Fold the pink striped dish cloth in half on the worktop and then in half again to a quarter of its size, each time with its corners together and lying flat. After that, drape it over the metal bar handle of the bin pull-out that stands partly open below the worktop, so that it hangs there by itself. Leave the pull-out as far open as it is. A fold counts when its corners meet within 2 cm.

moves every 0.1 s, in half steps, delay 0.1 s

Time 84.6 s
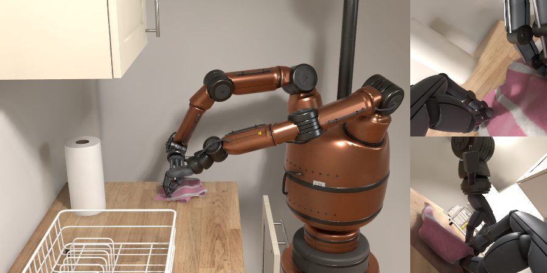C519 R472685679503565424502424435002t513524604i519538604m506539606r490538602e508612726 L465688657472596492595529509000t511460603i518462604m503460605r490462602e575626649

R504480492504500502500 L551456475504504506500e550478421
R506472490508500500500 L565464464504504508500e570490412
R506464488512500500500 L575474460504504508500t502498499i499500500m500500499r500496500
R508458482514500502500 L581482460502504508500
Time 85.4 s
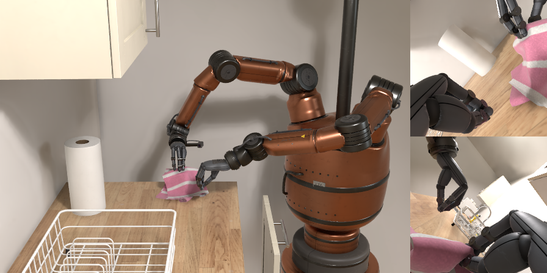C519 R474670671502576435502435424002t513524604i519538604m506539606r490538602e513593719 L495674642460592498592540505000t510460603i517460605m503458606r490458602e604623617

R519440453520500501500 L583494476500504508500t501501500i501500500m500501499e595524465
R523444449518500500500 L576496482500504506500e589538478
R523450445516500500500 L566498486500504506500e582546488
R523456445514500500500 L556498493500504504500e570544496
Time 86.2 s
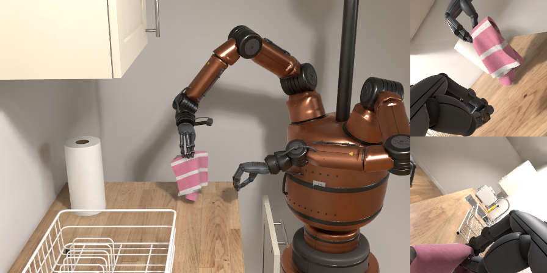C519 R483650649501589455503455411002t513524604i519538604m506538606r490538602e531569708 L522673636452588500588548500000t511462602i519459605m503458605r490458602e638637609

R515474462508500502500 L530502499500502502500e536526509
R507484478 L516500500500502502500e520516505
R504494494502500500500 Li500499500
hold
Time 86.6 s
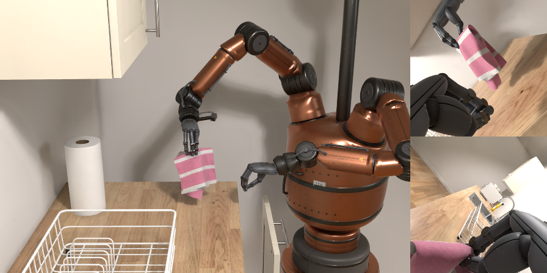C519 R486645643501591459503459409002t513524604i519538604m506538606r490538602e536566705 L527673635450587501587550499000t510462602i519459605m502458605r490458602e646643611

hold
hold
Lm501501500
R500500500
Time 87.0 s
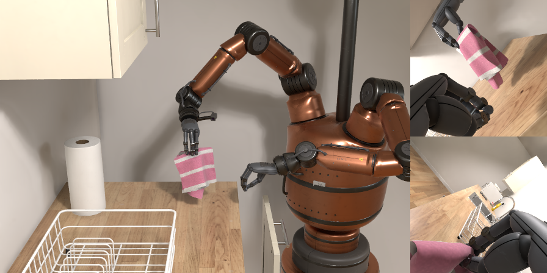C519 R486645643501591459503459409002t513524604i519538604m506538606r490538602e537566705 L527673635450587501587550499000t510462602i519458605m502458605r490458602e646643611

hold
hold
hold
hold
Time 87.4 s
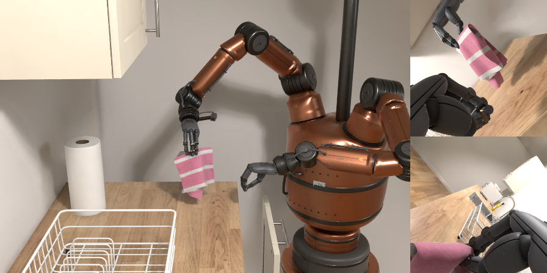C519 R486645643501591459503459409002t513524604i519538604m506538606r490538602e536566705 L527673635450587501587550499000t511462602i519458605m503458606r490458602e646643611

hold
hold
hold
hold
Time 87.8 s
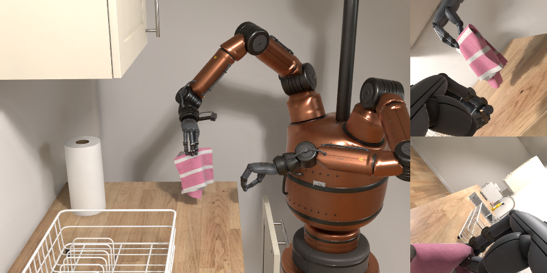C519 R486645643501591459503459409002t513524604i519538604m506538606r490538602e536566705 L527673635450587501587550499000t511462602i519458605m503458606r490458602e645643611

hold
hold
hold
hold
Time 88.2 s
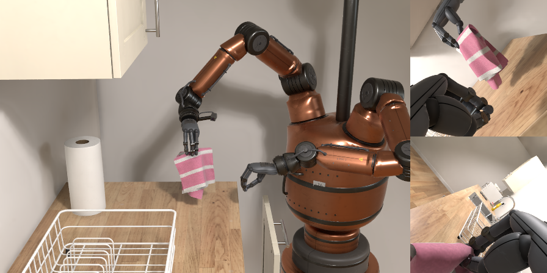C519 R486645643501591459503459409002t513524604i519538604m506538606r490538602e536566705 L527673635450587501587550499000t511462602i519458605m503458606r490458602e646643611

hold
hold
hold
hold
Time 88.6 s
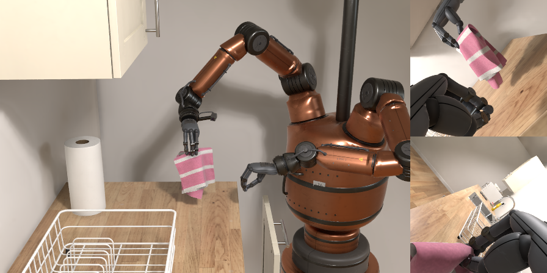C519 R486645643501591459503459409002t513524604i519538604m506538606r490538602e536566705 L527673635450587501587550499000t511462602i519458605m503458606r490458602e646643611

hold
hold
hold
hold
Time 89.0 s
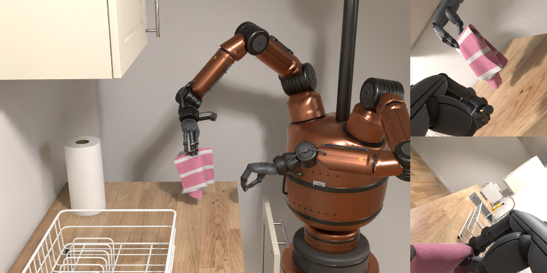C519 R486645643501591459503459409002t513524604i519538604m506538606r490538602e536566705 L527673635450587501587550499000t511462602i519458605m503458606r490458602e646643611

hold
hold
hold
hold
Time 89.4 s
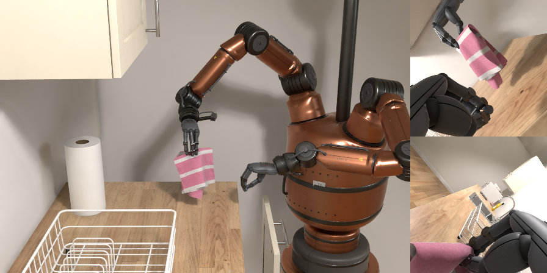C519 R486645643501591459503459409002t513524604i519538604m506538606r490538602e536566705 L527673635450587501587550499000t511462602i519458605m503458606r490458602e645643611

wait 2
R503500528504500500500e506490504
R506500560510500500500 Li500501500
R508498584514502500500
R509500598516502500500
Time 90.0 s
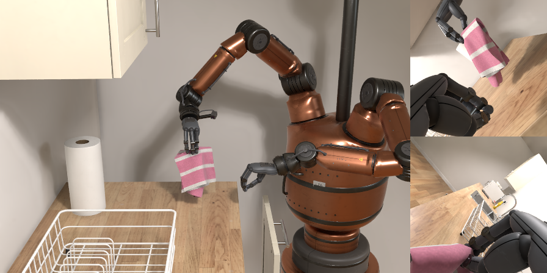C519 R486646649501593463502463407002t513524604i519538604m506538606r490538602e537564707 L527673635450587501587550499000t511462602i519458605m503458606r490458602e645643611

R511500606518502500500
R511500608518502500500 Lm500501499
R511502606518502502500e513470532
R509502606520502501500e511476528
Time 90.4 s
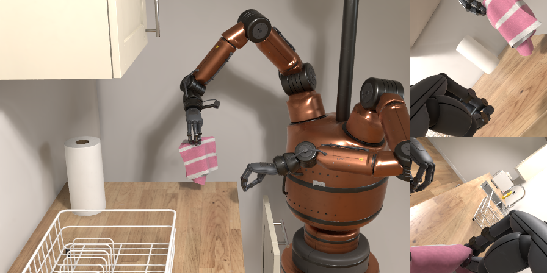C519 R488646672500597474500474403002t513524604i519538604m506538606r490538602e539556715 L527673635450587501587550499000t511462602i519459605m503458606r490458602e646643611

R509504604520502499500e509478528
R509512598520502499500
R508534580520502499500
R508556558520502499500
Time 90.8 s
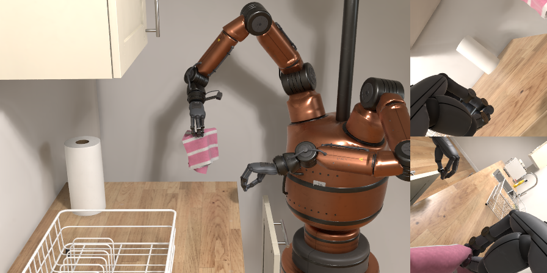C519 R491647694500599488498488401001t513524604i519538604m506538606r490538602e541551721 L527673636450587501587550499000t511462602i519459605m503458605r490458602e646643611

R505572530518502500500
R504578506516500500500
R504582496516500500500
R504580494514500500500
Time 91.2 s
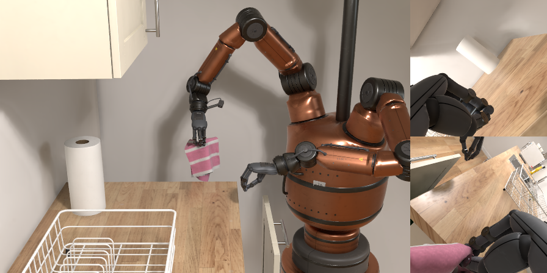C519 R492662703500600501497501400001t513524604i519538604m506538606r490538602e536557717 L527673636450587501587550499000t511462602i519459605m503458605r490458602e646643611

R504578490514500500500e481554456
R504572486514500500500e489554452
R501554474516500502500e503542454
R501532462518500502500
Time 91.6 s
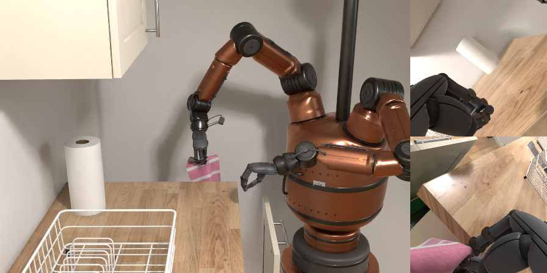C519 R493679701501599512497512401001t513524604i519538604m506538606r490538602e532569707 L527673636450587501587550499000t511462602i519459605m503458605r490458602e645643611

R501514456518500500500
R501506458516500500500
R499502458516500502500
R499500458516500502500i497490495
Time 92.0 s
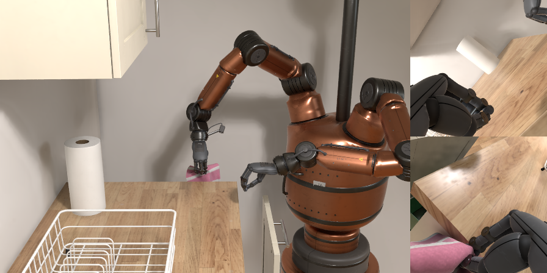C519 R492684693501597524498524403001t513524604i519537604m506538606r490538602e536574698 L527673635450587501587550499000t511462602i519459605m503458605r490458602e645643611

R501500456514500500500
R501500454514500500500
R499500452512500500500
R499500450510500500500
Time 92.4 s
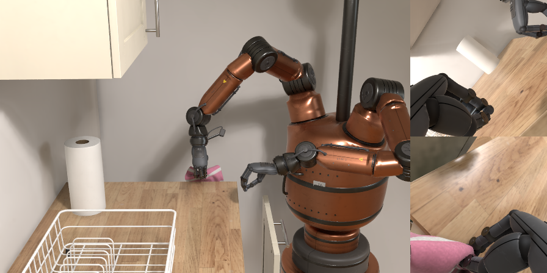C519 R492684684501594534497534406002t513524604i518538604m506538605r490538602e543578690 L527673635450587501587550499000t511462602i519459605m503458605r490458602e645643611

R501500448508500500500
R501500446506500500500
R499500444506500500500
R499500446506500500500
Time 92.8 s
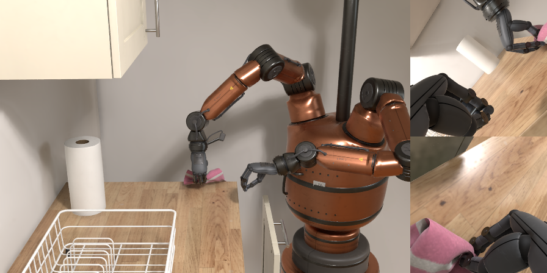C519 R492684672501591542498542409002t513524604i518538604m506538605r490538602e547584684 L527673635450587501587550499000t511462602i519459605m503458605r490458602e645643611

R499500446506500500500
R497498446506500500500
R499500446506500500500
R499500446506500500500
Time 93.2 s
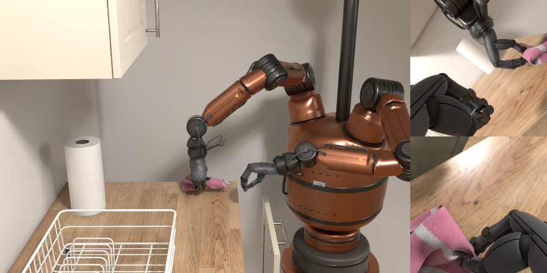C519 R491684660502589546498546411002t513524604i518538604m506538605r490538602e550591680 L527673635450587501587550499000t511462602i519459605m503458605r490458602e645643611

R499500446506500502500
R499500446506500502500
R499500450506500500500
R497498460504500500500
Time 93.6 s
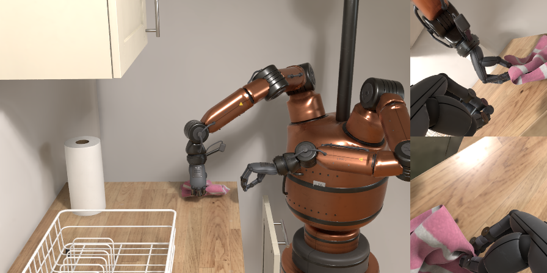C519 R491684648501586551497551414002t513524604i518537604m506538605r490538602e549600678 L527673635450587501587550499000t511462602i519459605m503458605r490458602e645643611

R499500478502500500500
hold
R500498500
hold
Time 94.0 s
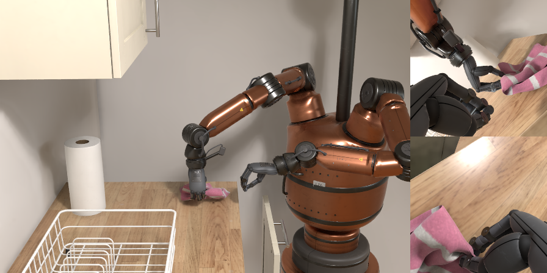C519 R491684642501585553498553415001t513524604i518537604m506538605r490538602e547605678 L527673635450587501587550499000t511462602i519459605m503458605r490458602e645643611

hold
R488498502496512500500 L500498506500498494500i501500500
R474498507494524502500 L500496512500494488500t500503501i500497501m500497500r500497500
R466500509492530502500 L500494516500492486500t500508501i501492501m499493500r500493500
R466498507490530502500 L500494514502492486500t500511502i500492501m500492501r500492500
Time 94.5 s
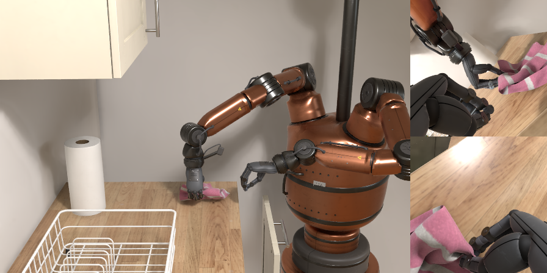C519 R488684643505586551490551414001t512524604i518537604m506538605r490538602e546605679 L527673637454589500589546501000t511463602i520458605m503458605r490457602e644641610

R466498507490532502500 L500494514502492486500t500512501i500489500m500490500r500492500
R468498507490532502500 L498494516500492484500t501507501i499491500m501494500
R470498503490530504500 L496496516502492484500t501506501i499491499m501494500r500493500
R470500501490530504500 L496496518502492486500t501504500i499494499m500495500
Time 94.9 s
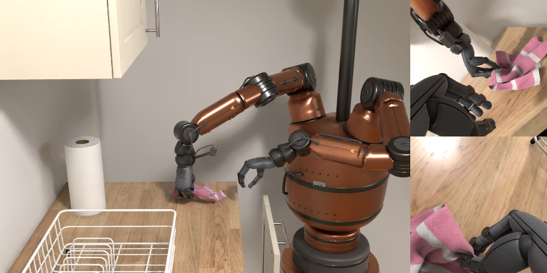C519 R482684644514589543471545415001t512524604i518537604m506538605r490538602e542605681 L528672639463593498593537506012t511474603i519450607m503448605r490449602e638638609

R474500497490532504500 L495496520502492486500t501505500i499495499m500495500r500494500
R478498495490532506500 L493498522502492484500t500505500i500495499m500495500r500495500
R478498491490530508500 L493498522502492484500t501504501i499496500r500496500
R480498489490530508500 L493498522502490486500t500504501i500496500m500496500r500496500
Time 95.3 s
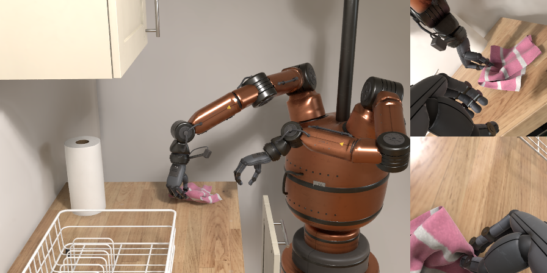C519 R476684643520593532451537422001t512524604i518537604m506538606r490538602e541606682 L527671643474597497596526512024t512479604i518442606m503442605r490442602e630634610

R484500488490528506500t503521493 L491498522502492488500r500497500
R486500490492522506500 L493498520502494488500
R490498494496512504500 L496498512502496492500
hold
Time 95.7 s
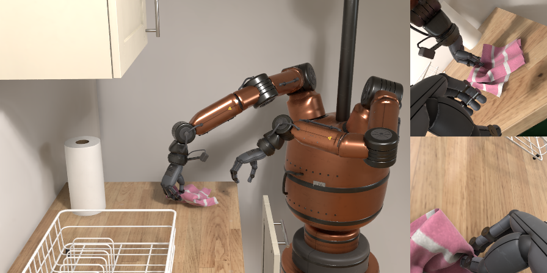C519 R472684640520596520432528433001t512524604i518537604m506538606r490538602e542606681 L526671648486599497597515519033t512484605i518438605m503438605r490437602e622632611

R500500502500502500500
R502500502
hold
hold
